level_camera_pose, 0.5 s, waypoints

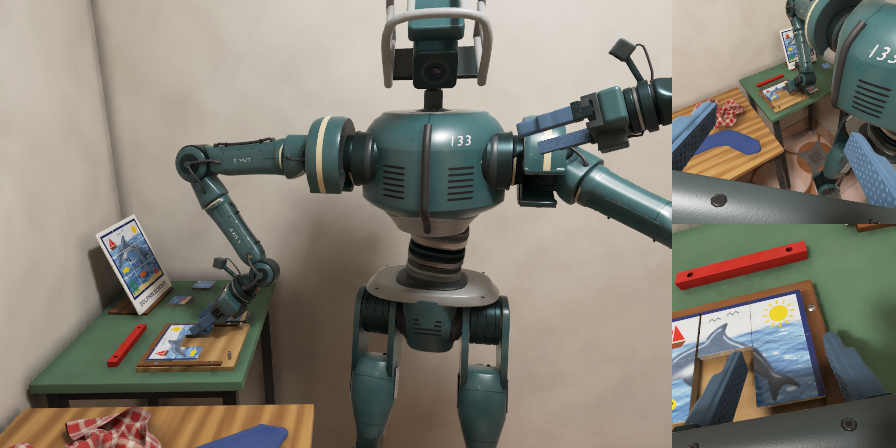R -345 566 1158, -80 60 1, 1 0 100, 66. L 297 96 782, -82 32 46, 56 32 77, 110. Base. Camera 1425, -1 27 96, 100 3 0
R414642540420560501501500600066 L574524446418532546556532577110 B500500500

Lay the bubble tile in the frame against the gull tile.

R410635555426560530538500593070
